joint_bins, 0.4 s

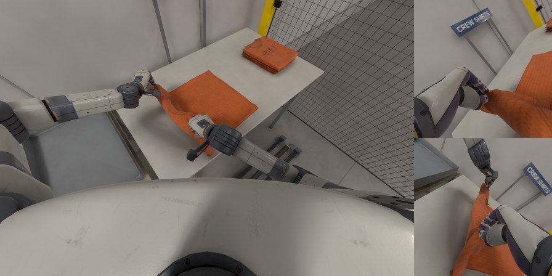R joints 20 19 -58 130 3 -77 32, 397 48 1003, 20 14 -97, 78 57 25, 0, tips 16 45 121, 18 59 126, 3 56 125, -12 51 122, -28 53 109. L joints 72 54 -102 94 -9 -40 104, 684 283 1002, 52 -1 -85, -85 1 -52, 0, tips 14 -36 124, 22 -51 126, 2 -50 126, -12 -48 122, -28 -49 109. Torso joints 822. Base. Head 0 63. Camera 113 0 1513, 45 0 -89, 0 -100 0

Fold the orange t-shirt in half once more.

119 122 119 121 110 133 133 0 128 128 128 128 128 128 128 128 128 128 128 128 128 128 128 118 134 131 128 116 133 135 0 128 128 128 128 128 128 128 128 128 128 128 128 128 128 128 128 128 128 128 128 128
